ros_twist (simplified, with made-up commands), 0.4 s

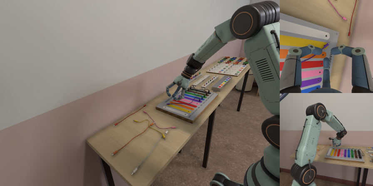R 486 -102 73, 35 38 -85, 92 -31 24, 26, tips 0 -21 133, 19 11 133, -18 10 133. Base. Camera 53 584 495, 66 -62 -42, -72 -69 -9

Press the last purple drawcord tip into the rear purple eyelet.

twist: {linear: {x: 0.004, y: 0.003, z: -0.010}, angular: {x: -0.02, y: -0.04, z: 0.05}}
gripper: {position: 0.026}
thumb: {thumb_x: 0.000, thumb_y: 0.000, thumb_z: 0.000}
index: {index_x: 0.000, index_y: 0.000, index_z: 0.000}
middle: {middle_x: 0.000, middle_y: 0.000, middle_z: 0.000}
cmd_vel: {linear: {x: 0.000, y: 0.000}, angular: {z: 0.000}}
